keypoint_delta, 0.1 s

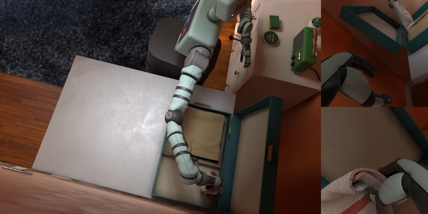R 350 1251 47, 37 92 -10, 89 -38 -24, 4, tips 14 34 102, 19 49 105, 5 51 105. L 587 1350 733, 7 88 -47, -15 47 87, 45, tips 13 -10 104, 18 -68 105, 3 -68 105. Base. Camera 1495, 6 95 31, 100 -7 0

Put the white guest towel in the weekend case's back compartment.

R492511502504498499496501501t503524487i497481491m500489495 L500500500501497496500502504t500500500i500499500m500499500 B500500500
